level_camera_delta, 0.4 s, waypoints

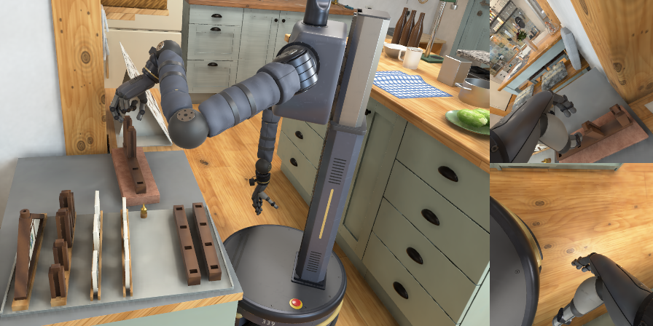R 236 1125 1623, 60 74 -31, -61 67 44, 96, tips 15 -12 123, 21 106 124, 4 106 125, -13 107 122, -28 104 102. L -281 519 1158, -2 100 0, 91 2 40, 38, tips 14 -20 124, 23 -73 126, 6 -73 125, -10 -40 65, -21 -39 59. Base. Camera 1413, 6 48 88, 99 -12 0

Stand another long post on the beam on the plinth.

R500500500 L477496349500506499501t500500500i500499500m500499500r500500501l500500500 B500500500
